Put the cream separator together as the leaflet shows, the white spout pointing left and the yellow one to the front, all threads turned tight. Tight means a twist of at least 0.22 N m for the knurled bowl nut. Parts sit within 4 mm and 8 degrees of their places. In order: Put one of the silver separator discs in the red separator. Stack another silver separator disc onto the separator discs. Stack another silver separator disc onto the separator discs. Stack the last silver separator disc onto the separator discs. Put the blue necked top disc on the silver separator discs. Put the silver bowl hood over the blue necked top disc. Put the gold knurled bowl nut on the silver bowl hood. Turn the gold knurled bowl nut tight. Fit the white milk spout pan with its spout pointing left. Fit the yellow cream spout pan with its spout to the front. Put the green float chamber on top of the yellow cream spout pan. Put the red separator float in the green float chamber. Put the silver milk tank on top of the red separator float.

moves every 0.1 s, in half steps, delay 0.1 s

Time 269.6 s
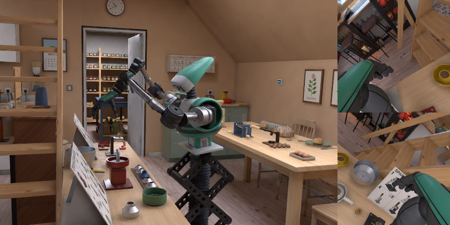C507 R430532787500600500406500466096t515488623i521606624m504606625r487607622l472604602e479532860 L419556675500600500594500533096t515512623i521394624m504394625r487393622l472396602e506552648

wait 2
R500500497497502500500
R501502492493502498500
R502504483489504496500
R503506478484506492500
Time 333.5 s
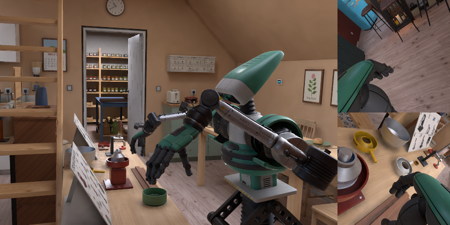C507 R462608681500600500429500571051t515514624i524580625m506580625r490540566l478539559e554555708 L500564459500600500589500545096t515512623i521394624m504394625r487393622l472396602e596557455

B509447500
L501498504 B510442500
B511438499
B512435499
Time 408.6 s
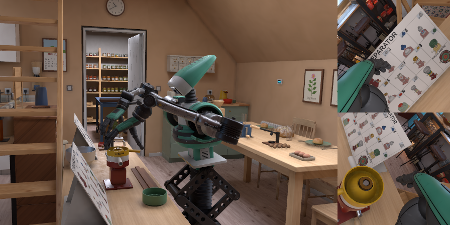C507 R432581683499600501441500419096t515477617i521615620m504616619r487617615l472614595e466529782 L459577574500600499600500493096t515523617i521385618m504383618r487382615l472386595e561553561

R469478632503518500500e567554582 L563590567503572500500t500502499i500497499
R473482634503516500500e570560572 L563590567503572500500t500494502i500502501m500501501
R477484635502518499500 L565592569502572499500t501477507i500512504m500507501
R480486636502518499500 L562590569502572499500t500501500i500499500m500499500
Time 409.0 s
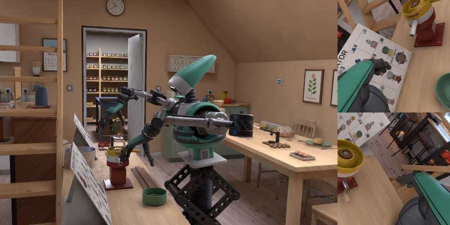C507 R426577711499600501431500427096t515477617i521615620m504616619r487617615l472614595e480541800 L472596588500600500582500443096t515518619i521388620m504385620r487383616l472386595e574548565

R483488636502518499500 L560588567502574499500t500509497i500493498
R484492635502518499500 L557582562502572499500i500492497
R487494635503520500500 L552574556500572500500
R491498637503520500500e553558512 L539558543500564500500
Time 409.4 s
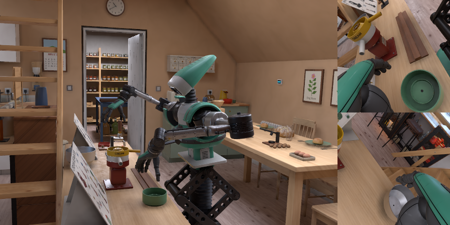C507 R422574739499600500422500437096t515477617i521615620m504616619r487617615l472614595e495555809 L485614602500600500542500409096t515522618i521384619m504383619r487383616l472386595e573548565

R492500639502520499500e543556507 L524536527500552500500
R492504639502520499500e541546503 L513518513500536497500
R494506637502520499500e537536501
R497508635502520499500e530530499 L500500500500504500500
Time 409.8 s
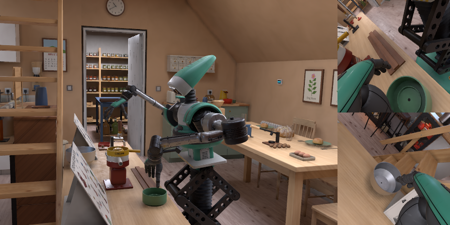C507 R421575768499600500414499449096t515477617i521615620m504616619r487617615l472614595e506567811 L490621607500600500509500400096t516522618i521384618m504383619r487383616l472386595e567553562

R498512636502520499500e524524499
R500516635502522499500e522520498 L500498500
R500520635503522500500e519516498
R501526634503522500500e514510499
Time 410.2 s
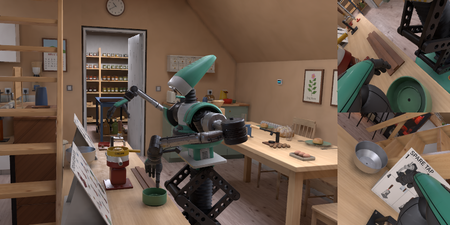C507 R420578796500600499407500463096t515477617i521615620m504616619r487617615l472614595e512573811 L490621607500600500508500400096t516522618i521384618m504383619r487383616l472386595e566553562

R502532631502522499500e509508498
R503540630502522499500
R504546627503522500500
R505556623503522500500
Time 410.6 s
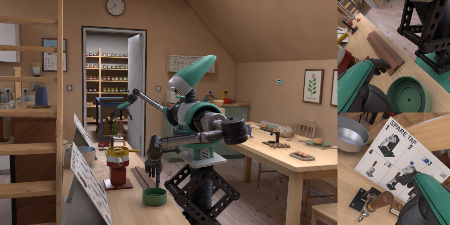C507 R421585824500600499403500478096t515477617i521615620m504616619r487617615l472614595e514575811 L490621607500600500508500400096t516522618i521384618m504383619r487383616l472386595e566553562

R505564616503524500500e497502500
R504578609503524500500e492506499
R504592596503524500500e494506499
R504602579503522500500e496508498
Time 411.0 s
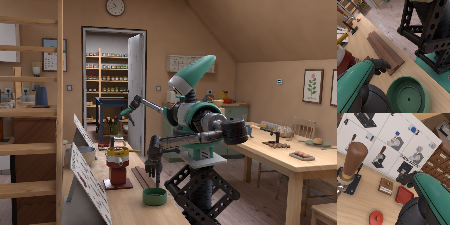C507 R422601848500600499400500494096t515477617i521615620m504616619r487617615l472614595e514575811 L490621607500600500508500400096t516522618i521384618m504383619r487383616l472386595e566553562

R503610559503520500500e496516495
R503600539501516502500
R500576520501510502500
R501546507503506500500
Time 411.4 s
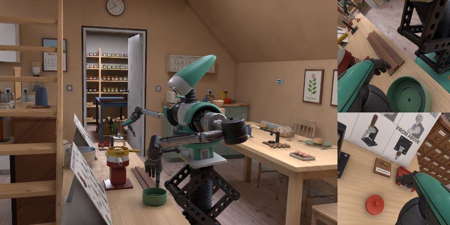C507 R422623859500600499400500507096t515477617i521615620m504616619r487617615l472614595e513578810 L490621607500600500508500400096t516522618i521384618m504383619r487383616l472386595e566553562

R500518503
hold
hold
hold
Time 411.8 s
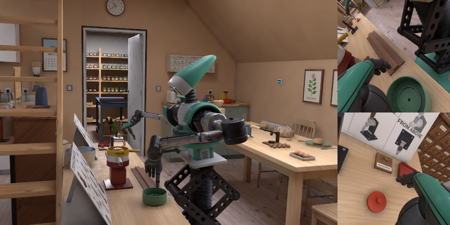C507 R422627859500600500400500509096t515477617i521615620m504616619r487617615l472614595e513579809 L490621607500600500508500400096t516522618i521384618m504383619r487383616l472386595e566553562

hold
L498516501
L498534501
L498546501
L500550500
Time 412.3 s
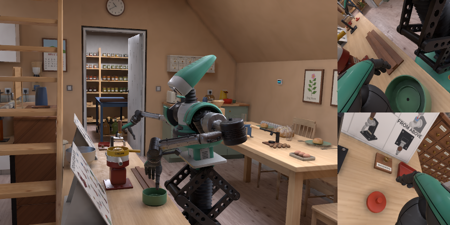C507 R422627859500600500400500509096t515477617i521615620m504616619r487617615l472614595e513579809 L489625607500600500508500400096t516522618i521384618m504383619r487383616l472386595e565554562

L498544501
L500534500
L500518500
hold
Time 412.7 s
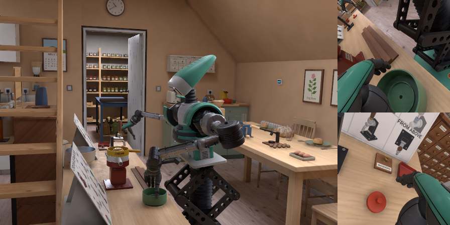C507 R422627859500600500400500509096t515477617i521615620m504616619r487617615l472614595e513579809 L489634607500600500508500400096t516522618i521384618m504383619r487383616l472386595e562556561

L500500500
hold
Lt500497502i500504502m500504502r500503502l500503502
Lt500491505i500510506m500509505r500509505l500508506
Lt500488506i500512507m500513506r500513506l500510507
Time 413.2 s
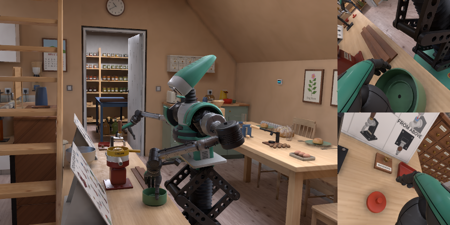C507 R422627859500600500400500509096t515477617i521615620m504616619r487617615l472614595e513579809 L489635607500600500508500400096t515521619i521386620m504385621r487384617l472389597e562557561

Lt500487505i500512505m500512504r500512504l500510506
Lt500496501i500503501m500498499r500505501l500504502
Lt500489502i500504501m500497498
Lt500483504i499507502m500500499
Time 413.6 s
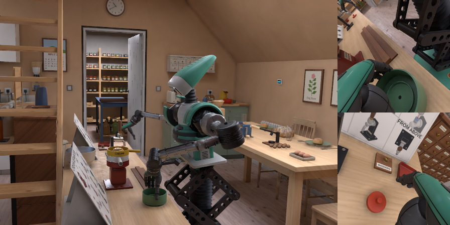C507 R422627859500600500400500509096t515477617i521615620m504616619r487617615l472614595e513579809 L489635607500600500508500400096t515517621i521391623m504392624r487396621l472398603e562557561

Lt500484504i499509503m500503500r500502501
Li499512504m500504501r500505502
Lr500506502
L500496500r501504501
L499478498t499484503i500510503r501502500
L494454499500498500500
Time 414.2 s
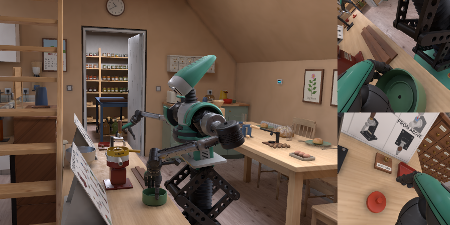C507 R422627859500600500400500509096t515477617i521615620m504616619r487617615l472614595e513579809 L489635607500600500508500400096t516515622i521391623m504392624r487396622l472398603e562557561

L478426505500492500500
L462408507500488500500t499488502i499512504r501505501
L450400511500484500500
L444400516500482500500
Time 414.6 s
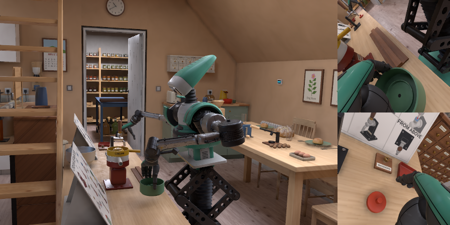C507 R422626859500600500400500509096t515477617i521615620m504616619r487617615l472614595e513579809 L485620608500600500513500401096t516512623i521389622m504390623r487394621l472397603e563555561

L440402527500478500500
L439406538500474500500t497489502i499514505m501506501r501507502
L437414550500470500500
L436422558500466500500e422508498
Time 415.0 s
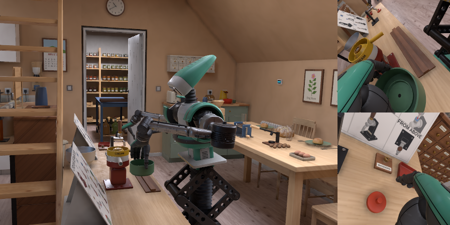C507 R422626859500600500400500509096t515477617i521615620m504616619r487617615l472614595e513579809 L472599614500600500529500404096t517512623i521389622m504390623r487394621l472397603e554558560

L435432569500462500500t497488502m500504500r501504501
L435442576501458502500
L437456588501456502500
L439466594501454502500
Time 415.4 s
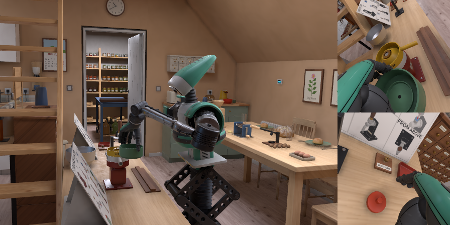C507 R422627859500600500400500509096t515477617i521615620m504616619r487617615l472614595e513579809 L459584628501600500554499416096t516514622i521390623m504391623r487395622l472397603e535560560

L441480600501450502500e393486536
L447490603500446503500e392478547
L451500600500444503500e395478557
L459506591501446502500e407482560
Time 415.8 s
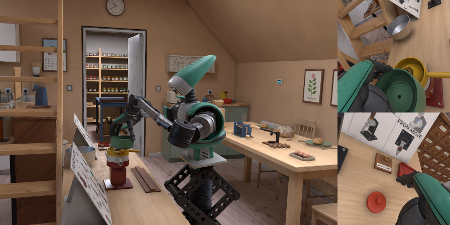C507 R422627859500600500400500509096t515477617i521615620m504616619r487617615l472614595e513579809 L446579649501600500580499441096t515514622i521390622m504391623r487395622l472397603e512557568

R502500499 L472508565501454502500e429484556
L486508537500464503500e455488540
L494506515501480502500i499512504m501504501
L500502503500494500500
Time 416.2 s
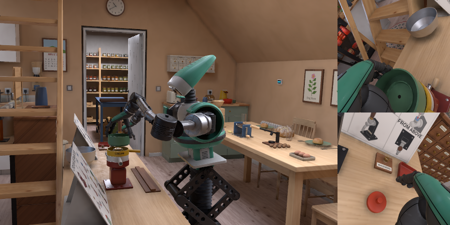C507 R422627859500600500400500509096t515477617i521615620m504616619r487617615l472614595e513579809 L440581664500600500596500471096t515514622i521390622m504391623r487395622l472397603e496553580

hold
L500500500500500500500
hold
L500502500
L498508494504500499500
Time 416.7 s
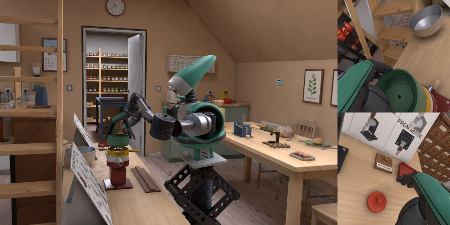C507 R422627859500600500400500509096t515477617i521615620m504616619r487617615l472614595e513579809 L440581664500600500597500474096t515514622i522390622m504391623r487395622l472397603e495553580

L497514490510500500500
L498518491
L499518496
L500518500t498489502i498512504m500504501
